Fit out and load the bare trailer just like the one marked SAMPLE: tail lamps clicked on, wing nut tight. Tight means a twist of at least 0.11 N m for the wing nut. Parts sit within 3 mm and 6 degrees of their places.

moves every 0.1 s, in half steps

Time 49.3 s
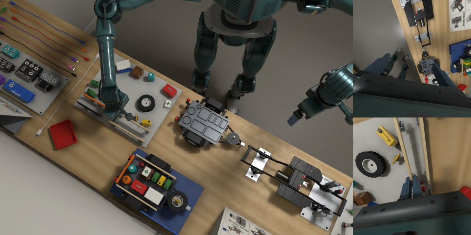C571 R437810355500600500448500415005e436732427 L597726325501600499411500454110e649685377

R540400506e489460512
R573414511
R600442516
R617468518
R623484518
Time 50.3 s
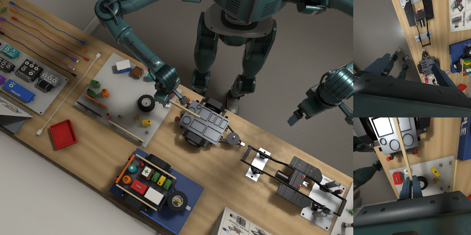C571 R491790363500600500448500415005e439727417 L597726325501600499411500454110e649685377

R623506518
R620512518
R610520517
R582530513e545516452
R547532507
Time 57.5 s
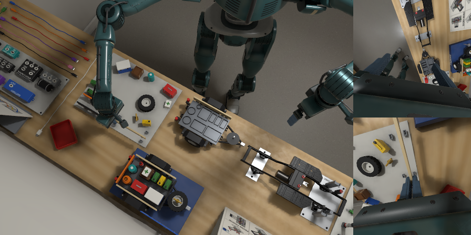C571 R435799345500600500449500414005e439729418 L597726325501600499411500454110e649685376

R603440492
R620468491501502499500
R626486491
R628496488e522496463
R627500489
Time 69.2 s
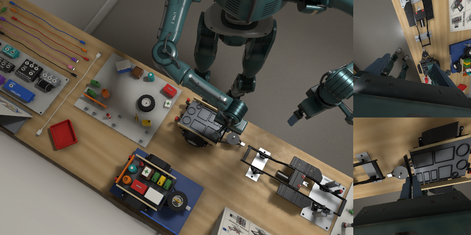C571 R545798334501600501414501552005e487734380 L597726325501600499411500454110e649685376

hold
hold
hold
hold
R499522501
R499544501500500503500
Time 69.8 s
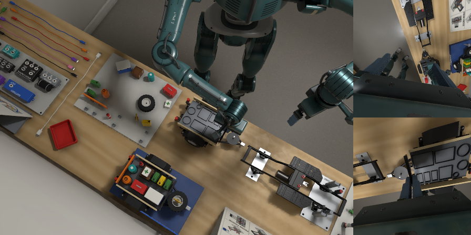C571 R545799334501600501415501552005e487734381 L597726325501600499411500454110e649685376

R501546501
R500532500
R500522500
R500518500
R500516500
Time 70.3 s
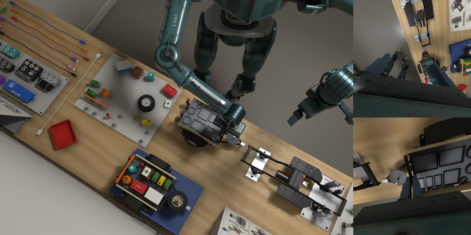C571 R545808334500600501415500552005e489739381 L597726325501600499411500454110e649685377

R500516500
R500510500
hold
hold
R500502500500500500514
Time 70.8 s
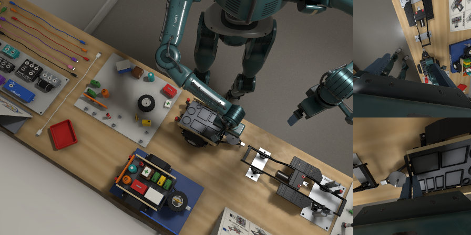C571 R545810334500600501415500552005e489740381 L597726325501600499411500454110e649685376

R500502500500500500508
hold
hold
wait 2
R499476499
R492454501500502500506
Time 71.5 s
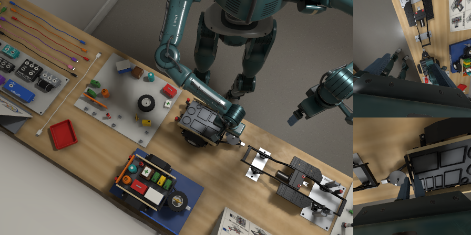C571 R545807334500600501415500552013e488739381 L597726325501600499411500454110e649685377

R464446511500506500500e455466506
R430452521500512500500
R400464529500524500500
R386480533501536499500
R376492535501542499500
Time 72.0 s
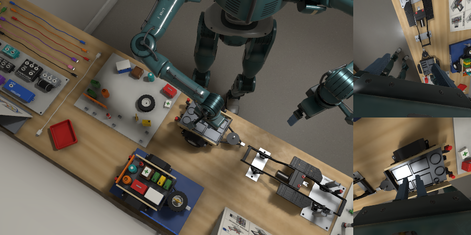C571 R523797341501600500427501569019e469733388 L597726325500600499411500454110e649685377

R375498536500542500500e404488567
R378500536501542501500
R379500534501544501500
R378500536500544500500
R379500534500542500500
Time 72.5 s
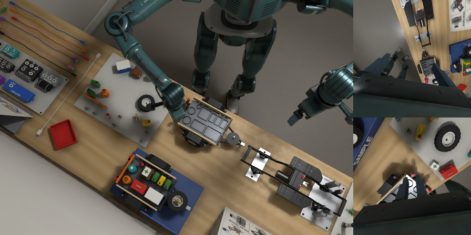C571 R490797350501600499459501591019e446731407 L597726325500600499411500454110e649685377

R378502536500542500500e448484577
R377502533500542500500
R377500533500542500500
R378500536501544501500
R376500535501544501500
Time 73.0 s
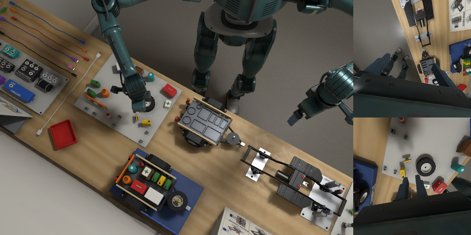C571 R457797359501600500498500600019e435728428 L597726325500600499411500454110e649685377

R376500535500542500500
R379500534500542500500
R379502534500544500500
R377506533500544503500
R380514533500542503500
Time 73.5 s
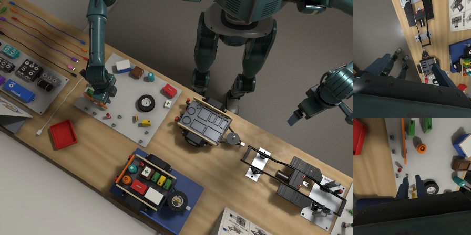C571 R424798368500600499537501593019e431727441 L597726325500600499411500454110e649685377

R390532531500534500500
R403550529500526500500e501506496
R436556518499514501500
R469550508499506501500
R493532502
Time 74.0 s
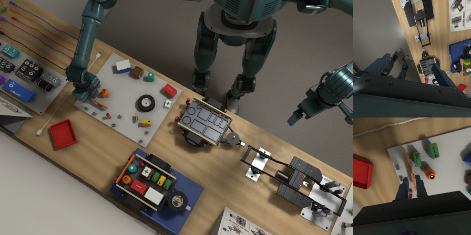C571 R407810373500600499552501586019e431729440 L597726325500600499411500454110e649685377

hold
hold
hold
R500520500
R499538501
R499544501
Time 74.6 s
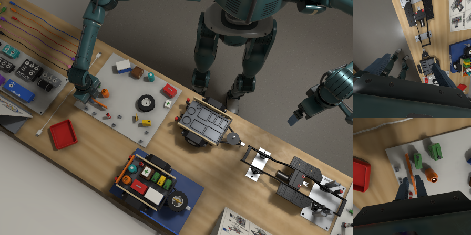C571 R407814373500600499551501586019e432731438 L597726325500600499411500454110e649685377

R500534500
R500520500
hold
R500500500
R500500500500500500481
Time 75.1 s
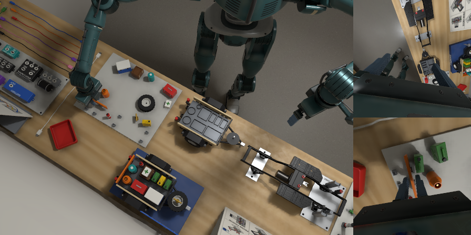C571 R407819373500600499551501586019e433733437 L597726325501600499411500454110e649685377

hold
hold
hold
hold
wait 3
R500488500
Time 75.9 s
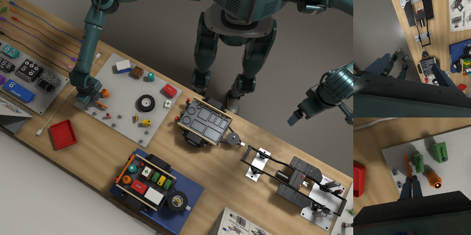C571 R407819373500600499551501586005e433733437 L597726325501600499411500454110e649685377

R500474500
R500452500
R503434500
R518412497500492500500
R538402493500480500500
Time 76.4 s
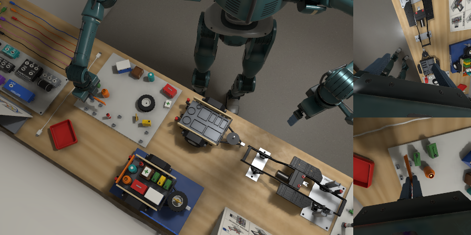C571 R408805373500600499550501587005e431728442 L597726325501600499411500454110e649685377

R572416488501464501500
R598442485501450501500
R617468483501442499500
R624486481500440497500e500494484
R626496481501440499500
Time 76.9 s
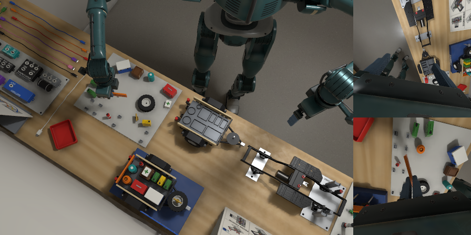C571 R433791369500600499508501600005e430725444 L597726325501600499411500454110e649685377

R626500481501440499500
R625502482501440499500
R624500481499440499500
R624500481499440499500
R624500481501442499500e522504429
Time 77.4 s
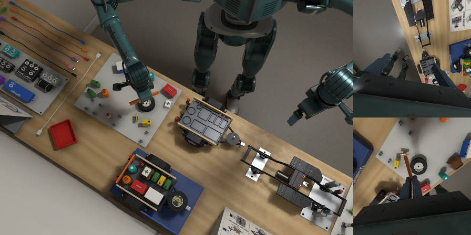C571 R466791364500600499454501589005e433727432 L597726325501600499411500454110e649685377

R625502482501442499500
R624504481500442500500
R619512483500446500500
R611520483500454500500
R580528488499472499500
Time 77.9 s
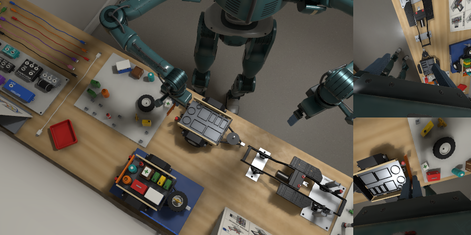C571 R498793360500600500417500556005e444730411 L597726325501600499411500454110e649685377

R546532493500490497500
R518522497
R506508500500500500500
hold
hold
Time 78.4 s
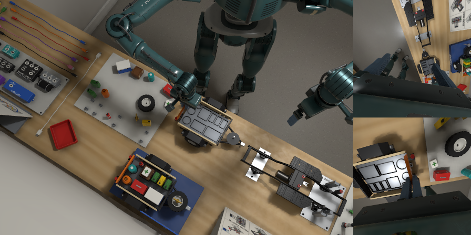C571 R505798359501600500415501552005e447733407 L597726325501600499411500454110e649685377

hold
hold
R497500500
hold
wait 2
R500522500499500499500e500500500
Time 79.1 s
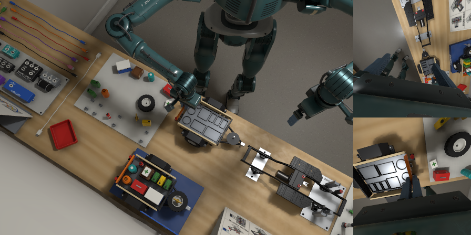C571 R504798359501600499415501552005e447733407 L597726325501600499411500454110e649685377

R500544500
R500544500500500497500
R500532500
R500522500
R500518500
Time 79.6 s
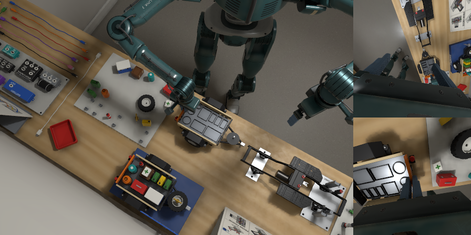C571 R504807359502600499415502552005e448736407 L597726325501600499411500454110e649685377

R500516500
R500516500
R500510500
hold
hold
hold
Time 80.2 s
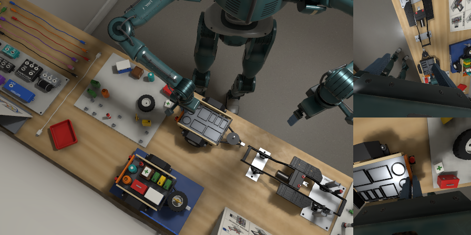C571 R504810359502600499415503552005e448737407 L597726325501600499411500454110e649685377

R500502500500500500514
R500502500500500500508
R500500500
hold
hold
hold
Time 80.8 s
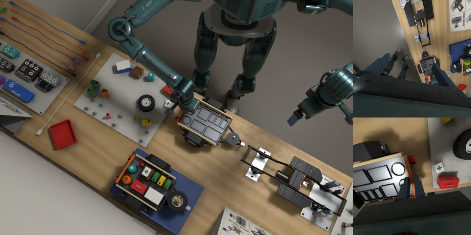C571 R504810359502600499415503552013e448737407 L597726325501600499411500454110e649685377

R500478500
R493456502500500500540
R468446509500500500540
R440450519500500500540
R410464527501500501540
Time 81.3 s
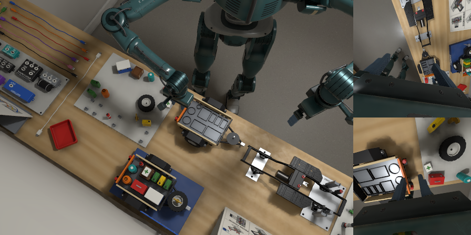C571 R496799361502600499415503552036e443733412 L597726325500600499411500454110e649685377

R391482532501498501540
R383498536501498501540
R388514537501500501539e467480580
R400538532
R418556524
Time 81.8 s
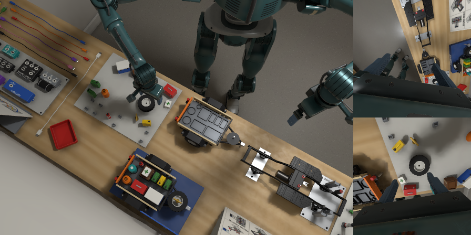C571 R467803370501600499414502552081e433728433 L597726325500600499411500454110e649685377

R449562516
R478552507500500503500
R496530502
hold
hold
hold
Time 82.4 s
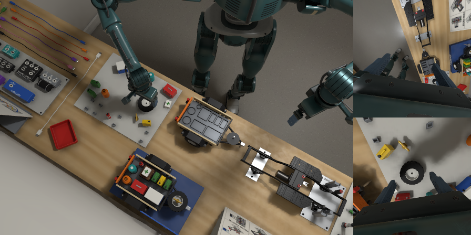C571 R462811371500600500414500551088e433730435 L597726325500600499411500454110e649685377

R500526500
R500550500
R500558500
R500548500
R500528500
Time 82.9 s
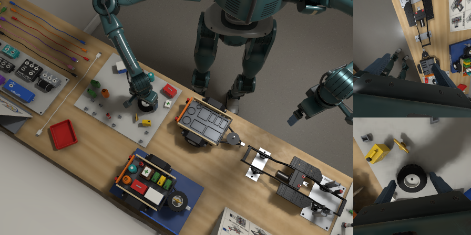C571 R462822371500600500414500552088e434734433 L597726325501600499411500454110e649685377

R500510500499500499500
hold
R500500500500500500460
R500498500500500500460
R500498500500500500460
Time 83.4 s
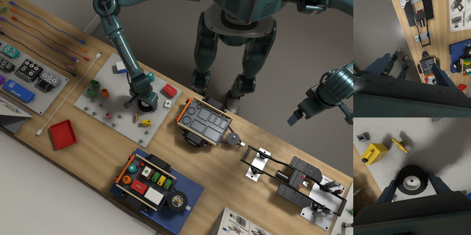C571 R462823371501600499414501552079e434735433 L597726325501600499411500454110e649685377

R500500500500500500460
R500500500500500500460
R500500500500500500490
R500500500500500500490
R500500500500500500490
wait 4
R500472500
R501440499
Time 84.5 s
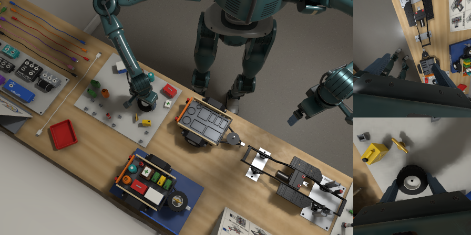C571 R462821372501600499414501552070e434734433 L597726325501600499411500454110e649685377

R511408494500496500500
R526394488500490500500e496468502
R556402472500478500500e507476468
R587424459500468500500e519488436
R609456449501462501500
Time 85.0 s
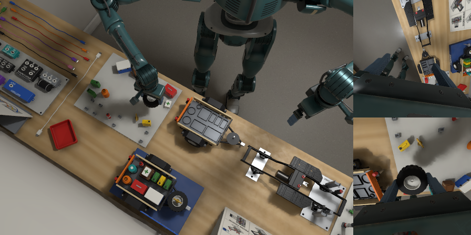C571 R473798366501600499408501538070e434728429 L597726325501600499411500454110e649685377

R616478445500460500500
R618492444500458500500
R620496443500460500500e566506398
R618500444500460500500
R618500444499460499500
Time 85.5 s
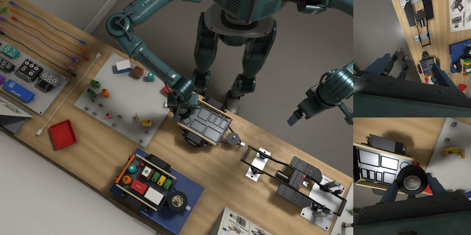C571 R505795352500600500400500502070e450730402 L597726325501600499411500454110e649685377

R620500446499460499500
R620500446499460499500
R620502443499460499500e609504431
R617504443499460499500e614500440
R616510445499464499500e622506450
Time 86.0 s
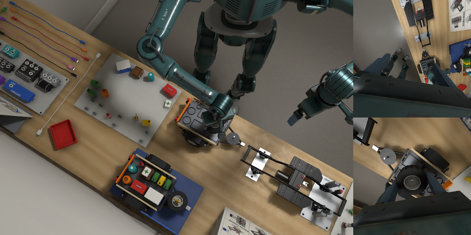C571 R536795337501600501406502466070e478732383 L597726325501600499411500454110e649685377

R609518449500470500500e618508466
R578528463499480499500
R547534477497490500500
R518524489
R504510496
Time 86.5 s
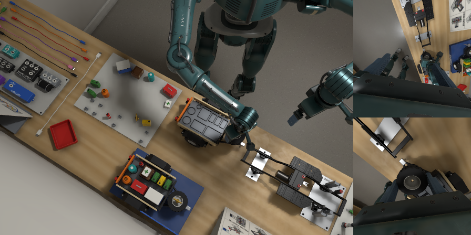C571 R555802329501600501413501451070e499735378 L597726325501600499411500454110e649685377

hold
hold
R497514500
R497526500
R499522499
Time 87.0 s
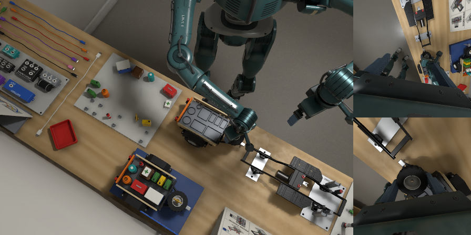C571 R554805329501600500413501452070e499737379 L597726325501600499411500454110e649685377

hold
hold
hold
R500504503501502499500
R500510503
R499514501
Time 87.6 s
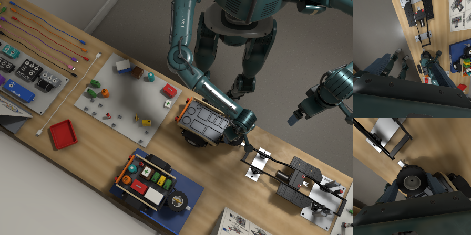C571 R554807329502600501412502452070e499738379 L597726325501600499411500454110e649685377

R500514500
R500514500
R500514500
R500514500
R500514500
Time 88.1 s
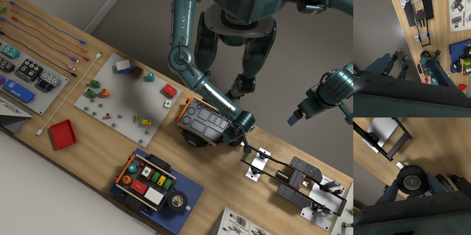C571 R554811329502600501412502452070e500740379 L597726325501600499411500454110e649685377

hold
R500502500
hold
hold
R500502500500500500514
R500502500500500500513
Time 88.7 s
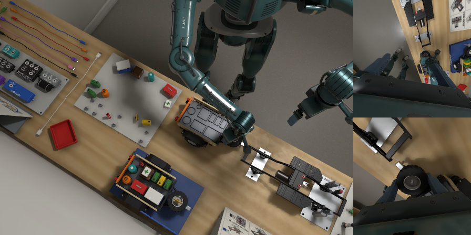C571 R554812329502600501412502452077e500741379 L597726325501600499411500454110e649685377

hold
hold
hold
hold
R500476500
R496450502500500500460
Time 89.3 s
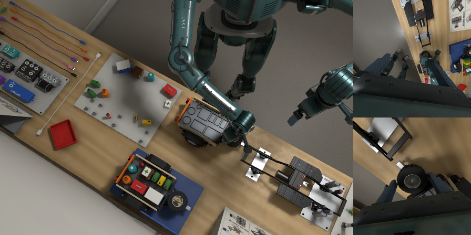C571 R554808329502600501412502452083e500740379 L597726325501600499411500454110e649685377

R469438508500502500460
R436444515500504500460e425466506
R402460523500508500460e396470521
R383476530501514501460e387480534
R372490534503516500464e388490545
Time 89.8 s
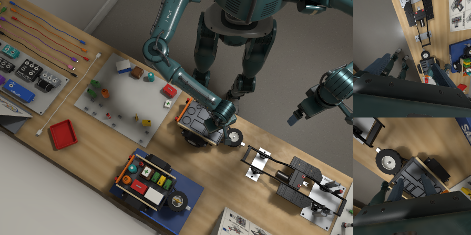C571 R532797335501600500409501459041e479733383 L597726325500600499411500454110e649685377

R372496534503516500500
R372502534501516501500
R373502532500516500500
R370500532500516500500
R372500534501514501500e428486570
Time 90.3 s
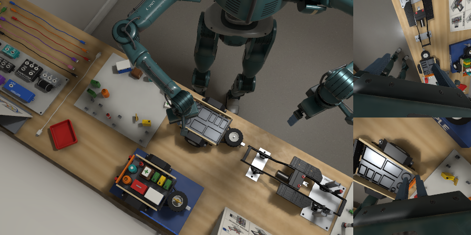C571 R498797343502600500404501473019e453732400 L597726325500600499411500454110e649685376

R373502532501514501500
R373502532500516500500
R372506531500516500500
R374514531501514501500
R383534530501514501500
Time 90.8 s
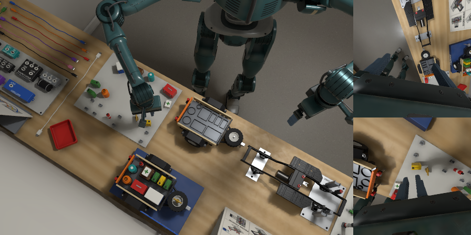C571 R464799351501600500401501486019e439730419 L597726325500600499411500454110e649685377

R401554525500512500500e481506542
R434562517500508500500e493510520
R469554508e500512503
R492532503
R500510500
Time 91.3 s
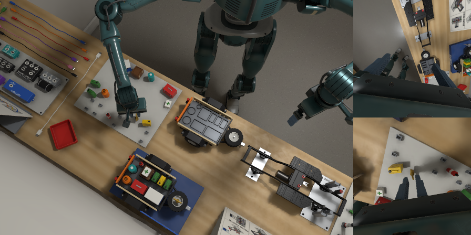C571 R452811354501600500400501490019e437732424 L597726325501600499411500454110e649685377

hold
R500500500
R500504500
R500520500
R500536500
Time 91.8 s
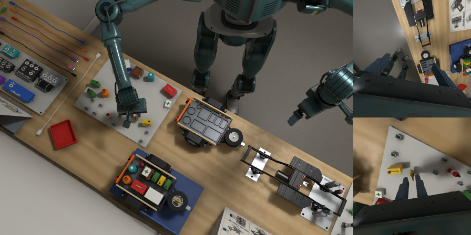C571 R452814354501600500400501490019e437733423 L597726325500600499411500454110e649685377

R499540499
R499532499
R500518500
hold
hold
R500500500500502500481
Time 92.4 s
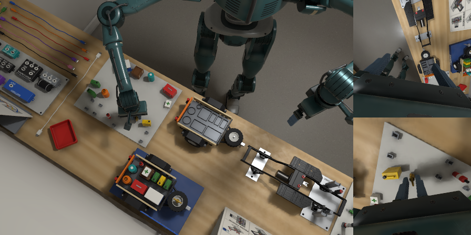C571 R452820354501600500400501490019e438736422 L597726325501600499411500454110e649685377

hold
hold
R500500500
hold
hold
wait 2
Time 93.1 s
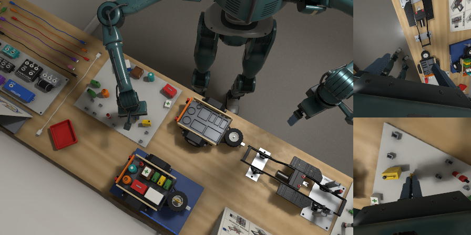C571 R452820354501600500400501491004e438736422 L597726325501600499411500454110e649685377

R500472500
R503442500500498500500
R508410497500494500500
R524396494501484501500
R553404485501464501500
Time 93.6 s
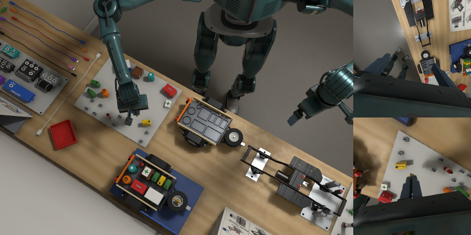C571 R456800353500600500402500483004e436730424 L597726325501600499411500454110e649685377

R582428479500446500500e513474464
R603456474500436500500
R612476473500434500500
R615490473500434500500
R614496470501434499500
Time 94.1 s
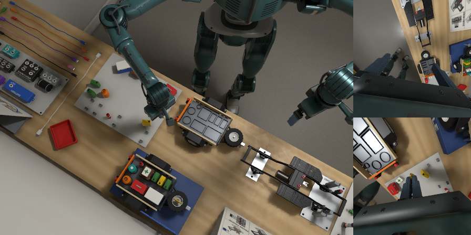C571 R484791347500600500428500431004e443727411 L597726325501600499411500454110e649685377

R617500470501432499500
R616502472500432500500e561502431
R616500472499434499500e568500432
R614498470499434499500e573502436
R614500470499434499500e577500440
